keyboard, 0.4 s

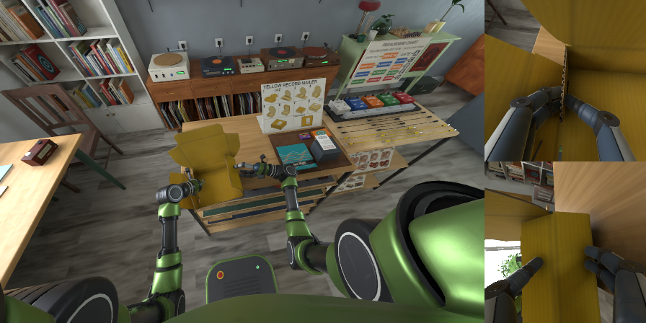R -13 692 448, -91 37 19, 40 91 11, 62, tips 0 -42 145, 12 37 147, -12 37 146. L -240 740 403, -16 80 58, 96 0 27, 0, tips 0 5 143, 12 -9 145, -12 -7 147. Base. Head -10 54. Camera 774, 0 81 59, 100 0 0

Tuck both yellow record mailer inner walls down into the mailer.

R> a10 f5 s3 i5 l16 x7 thumb 0 5 0 index 0 -4 1 middle 0 -4 0
